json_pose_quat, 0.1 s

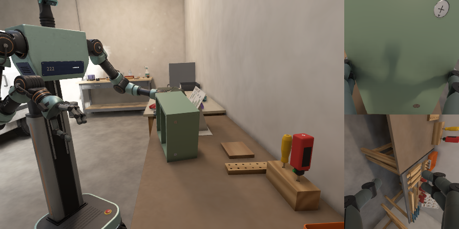R 484 -240 245, 74 11 -67, 62 28 73, 69, tips 0 -44 146, 12 43 147, -12 42 146. L 548 319 173, 64 -71 -29, -74 -67 -1, 126, tips 0 83 140, 12 -82 141, -12 -81 142. Base. Camera 1120 -654 458, -48 84 -25, 87 48 -4
{"right": {"position": [0.484, -0.240, 0.245], "rotation": [0.293, 0.527, 0.746, 0.282], "gripper": 0.069, "thumb": [0.000, -0.044, 0.146], "index": [0.012, 0.043, 0.147], "middle": [-0.012, 0.042, 0.146]}, "left": {"position": [0.548, 0.319, 0.173], "rotation": [0.241, 0.732, -0.328, 0.546], "gripper": 0.126, "thumb": [0.000, 0.083, 0.140], "index": [0.012, -0.082, 0.141], "middle": [-0.012, -0.081, 0.142]}, "base": [0.000, 0.000, 0.000]}

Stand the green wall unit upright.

{"right": {"position": [0.482, -0.240, 0.245], "rotation": [0.293, 0.527, 0.745, 0.283], "gripper": 0.070, "middle": [-0.012, 0.043, 0.146]}, "left": {"position": [0.557, 0.309, 0.212], "rotation": [0.227, 0.755, -0.338, 0.514], "thumb": [0.000, 0.049, 0.150], "index": [0.012, -0.053, 0.151], "middle": [-0.012, -0.053, 0.150]}}
